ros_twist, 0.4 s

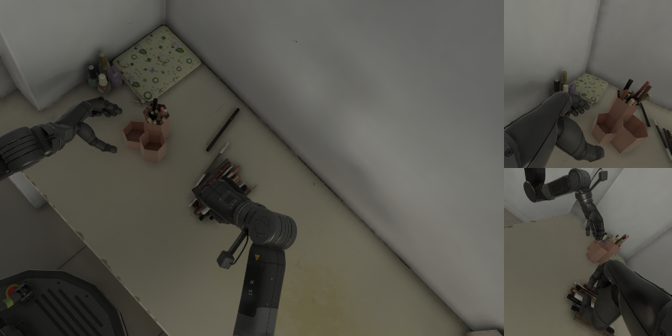R 540 -83 800, -1 19 -98, -1 98 19, 4, tips 18 33 106, 18 60 108, 6 43 74, -10 40 66, -21 40 59. L 502 185 818, 53 -53 -67, -71 -71 0, 76, tips 15 -2 125, 21 -92 126, 4 -92 125, -12 -93 122, -27 -94 107. Camera 258 -246 1956, 34 13 -93, 70 -69 16

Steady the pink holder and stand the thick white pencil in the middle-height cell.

right_twist: {linear: {x: 0.000, y: 0.000, z: -0.016}, angular: {x: 0.00, y: 0.00, z: -0.02}}
right_gripper: {position: 0.004}
right_thumb: {thumb_x: 0.000, thumb_y: 0.000, thumb_z: 0.000}
right_index: {index_x: 0.000, index_y: 0.000, index_z: 0.000}
right_middle: {middle_x: 0.000, middle_y: 0.000, middle_z: 0.000}
right_ring: {ring_x: 0.000, ring_y: 0.000, ring_z: 0.000}
right_little: {little_x: 0.000, little_y: 0.000, little_z: 0.000}
left_twist: {linear: {x: 0.000, y: 0.000, z: 0.000}, angular: {x: 0.00, y: 0.00, z: 0.00}}
left_gripper: {position: 0.075}
left_thumb: {thumb_x: 0.000, thumb_y: 0.000, thumb_z: 0.000}
left_index: {index_x: 0.000, index_y: 0.000, index_z: 0.000}
left_middle: {middle_x: 0.000, middle_y: 0.000, middle_z: 0.000}
left_ring: {ring_x: 0.000, ring_y: 0.000, ring_z: 0.000}
left_little: {little_x: 0.000, little_y: 0.000, little_z: 0.000}
